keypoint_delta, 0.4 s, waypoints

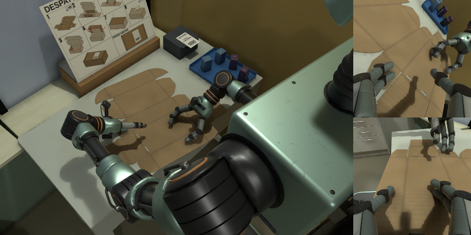R 38 903 624, -66 59 -47, -59 -2 81, 78, tips 0 -46 146, 12 45 146, -12 52 147. L -133 881 621, 61 65 46, 79 -53 -31, 74, tips 0 46 145, 12 -45 147, -12 -43 147. Base. Camera 926, 2 80 60, 100 -3 0

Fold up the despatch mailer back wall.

R506505493499497507513501475t500500499i500500500m500487500 L512505478502496508493504502t500500500i500500500m500491500 B500500500
